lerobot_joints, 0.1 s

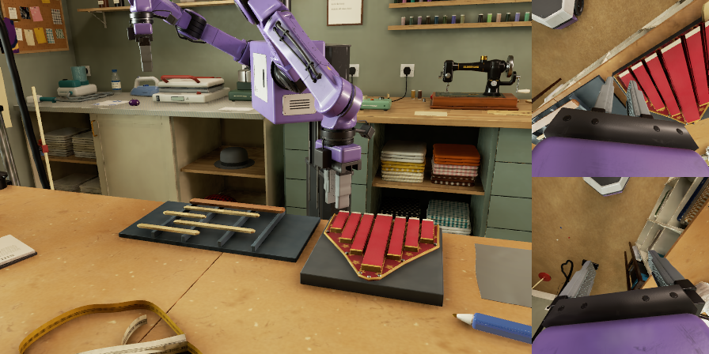R joints 119 5 90 66 69 130 -162, 487 41 314, 0 0 -100, 0 100 0, 94. L joints 141 30 -82 107 63 -57 -88, 119 664 66, -1 1 -100, -23 97 1, 26. Torso joints 779. Camera 455 1491 408, -21 -93 -31, -97 23 -3
{"right_j1.pos": 118.7, "right_j2.pos": 4.6, "right_j3.pos": 90.0, "right_j4.pos": 66.3, "right_j5.pos": 69.1, "right_j6.pos": 129.5, "right_j7.pos": -161.9, "right_grip.pos": 100, "left_j1.pos": 141.4, "left_j2.pos": 29.8, "left_j3.pos": -81.7, "left_j4.pos": 107.0, "left_j5.pos": 62.9, "left_j6.pos": -57.1, "left_j7.pos": -88.2, "left_grip.pos": 28, "t1.pos": 779.4}

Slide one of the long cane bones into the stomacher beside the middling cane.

{"right_j1.pos": 118.7, "right_j2.pos": 4.5, "right_j3.pos": 90.0, "right_j4.pos": 66.3, "right_j5.pos": 69.1, "right_j6.pos": 129.5, "right_j7.pos": -162.0, "right_grip.pos": 100, "left_j1.pos": 140.6, "left_j2.pos": 25.6, "left_j3.pos": -76.7, "left_j4.pos": 108.8, "left_j5.pos": 61.4, "left_j6.pos": -55.7, "left_j7.pos": -94.4, "left_grip.pos": 28, "t1.pos": 779.3}
